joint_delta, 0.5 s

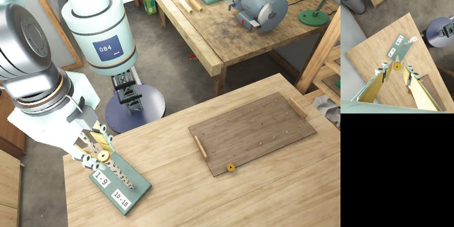R joints 7 38 101 0 40 121, 802 -92 321, 0 0 -100, -79 62 0, 39. Torso joints 240. Camera 1100 46 805, -57 12 -81, 36 93 -12

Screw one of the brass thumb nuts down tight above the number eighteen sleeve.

R500500500500500029501
